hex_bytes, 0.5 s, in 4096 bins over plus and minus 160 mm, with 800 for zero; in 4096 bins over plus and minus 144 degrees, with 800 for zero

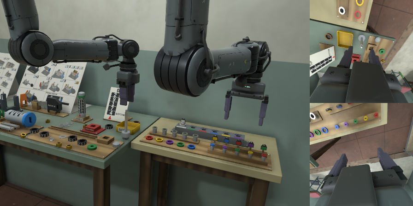R 300 251 754, 0 100 0, 90 0 -43, 94. L -100 272 973, 0 100 0, -35 0 -94, 50. Base. Camera 1244, 1 27 96, 100 -5 0

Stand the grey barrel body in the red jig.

8008008008008008000007F6815A977FB80581DBAC800800800
